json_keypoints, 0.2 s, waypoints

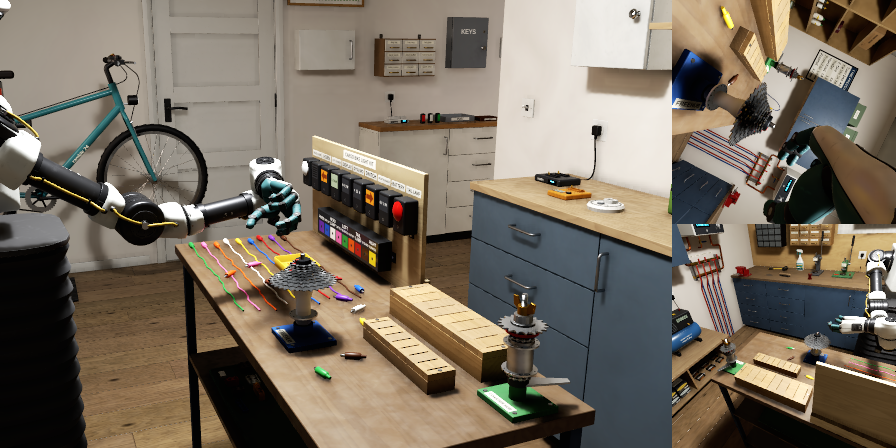R 504 -323 221, -76 -60 -25, 62 -79 -1, 52, tips 15 13 124, 24 80 126, 6 81 125, -10 40 67, -21 39 60. Base. Camera -8 -1591 581, 45 86 -25, 88 -47 1
{"arm": {"points": [595.7, -251.3, 250.8, 482.1, -294.8, 220.8, 526.6, -351.2, 220.3], "thumb": [15.0, 13.4, 124.5], "index": [23.5, 79.8, 125.5], "middle": [6.3, 80.7, 125.2], "ring": [-9.7, 40.1, 66.5], "little": [-21.4, 38.9, 60.0]}, "base": [0.0, 0.0, 0.000]}

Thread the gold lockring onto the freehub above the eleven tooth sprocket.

{"arm": {"points": [594.9, -252.6, 251.1, 481.4, -295.9, 220.9, 525.8, -352.4, 220.4], "thumb": [15.0, 12.8, 124.5], "index": [23.5, 79.6, 125.5], "middle": [7.0, 80.2, 125.2], "ring": [-9.7, 40.1, 66.8], "little": [-21.1, 39.0, 60.5]}, "base": [25.0, 45.7, -0.078]}
